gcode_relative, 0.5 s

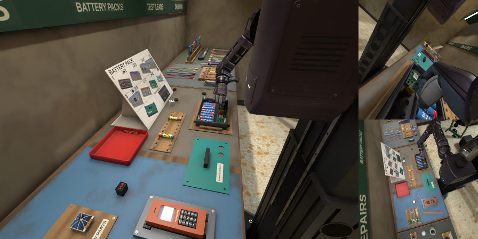R 160 -380 850, 0 26 -97, 1 97 26, 0, tips 18 37 68, 15 40 104, 5 37 63, -9 33 55, -19 32 50. Base. Camera 188 398 1266, 20 -82 -54, -97 -23 -1

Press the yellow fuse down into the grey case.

G91 G1 X-0.8 Y0.3 Z-15.8
